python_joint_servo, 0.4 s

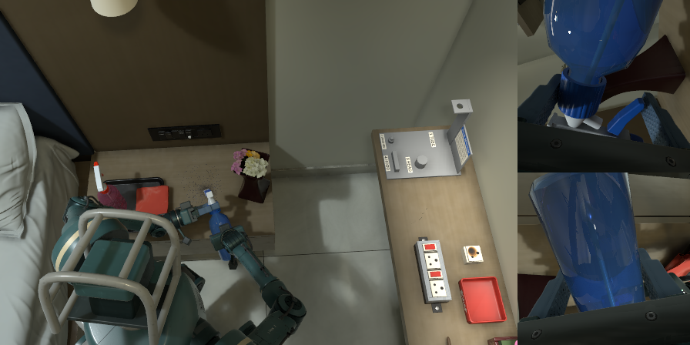R joints 45 2 -94 69 45 -40 14, 378 152 446, 15 49 -86, -90 43 9, 70. L joints 10 44 -69 71 56 51 51, 431 233 485, 89 -46 0, 22 43 -87, 87. Torso joints 182. Base. Camera 57 -359 2110, 31 31 -90, 65 -76 -3
right.servo_j([0.779, 0.028, -1.644, 1.199, 0.791, -0.702, 0.253])
right.gripper.move(0.070)
left.servo_j([0.183, 0.773, -1.198, 1.237, 0.981, 0.895, 0.896])
left.gripper.move(0.087)
torso.move(0.182)
base.move(0.000, 0.000, 0.000)

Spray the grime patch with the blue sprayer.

right.servo_j([0.777, 0.036, -1.642, 1.211, 0.782, -0.696, 0.258])
right.gripper.move(0.063)
left.servo_j([0.174, 0.784, -1.190, 1.268, 0.990, 0.884, 0.878])
left.gripper.move(0.057)
